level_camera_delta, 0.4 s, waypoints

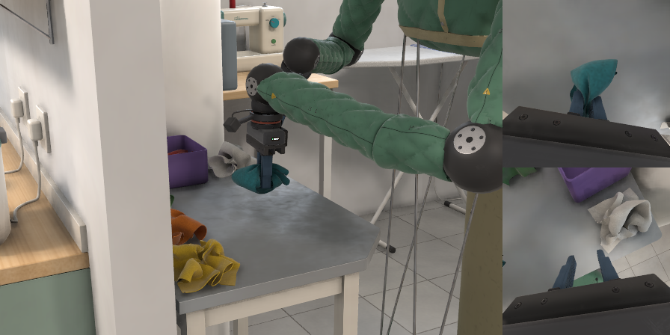R 37 449 1716, -38 92 -7, -19 0 98, 40. L 19 485 1469, -4 100 -2, -34 0 94, 10. Base. Camera 560, 0 30 96, 100 2 0

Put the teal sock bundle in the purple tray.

R507506507500500501500 L461451523498499504495 B500500500
